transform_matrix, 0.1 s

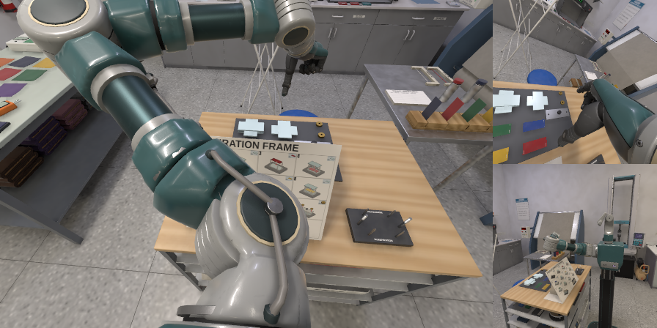R -42 -630 353, -4 -16 -99, -56 -81 15, 72, tips 15 -12 123, 15 105 124, 6 44 75, -10 40 66, -21 39 60. Base. Head -86 50. Camera 57 -82 640, 5 -64 -77, -100 -7 0
matrix: 0.825 -0.564 -0.035 -0.042 -0.562 -0.811 -0.162 -0.630 0.063 0.153 -0.986 0.353; gripper: 0.072; thumb: 0.015 -0.012 0.123; index: 0.015 0.105 0.124; middle: 0.006 0.044 0.075; ring: -0.010 0.040 0.066; little: -0.021 0.039 0.060
base: 0.000 0.000 0.000
head: -1.498 0.874

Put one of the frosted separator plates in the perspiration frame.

matrix: 0.832 -0.553 -0.037 -0.040 -0.551 -0.817 -0.171 -0.634 0.064 0.163 -0.985 0.348; gripper: 0.071; index: 0.015 0.103 0.125
head: -1.496 0.874
